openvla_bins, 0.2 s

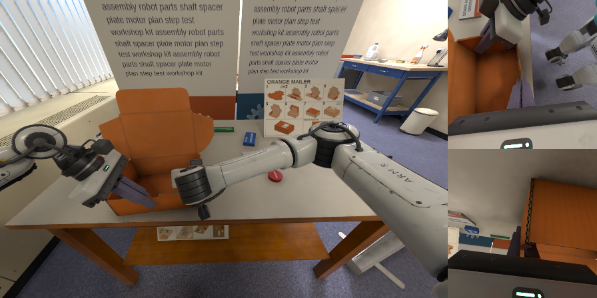R -88 76 550, -11 2 99, -99 8 -11, 9. L -209 153 429, 50 65 57, 14 60 -79, 3. Base. Head -15 36. Camera 1227, 0 -81 -59

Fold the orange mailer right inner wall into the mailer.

128 134 132 128 128 128 1 128 128 128 128 128 128 0 128 128 128 128 128
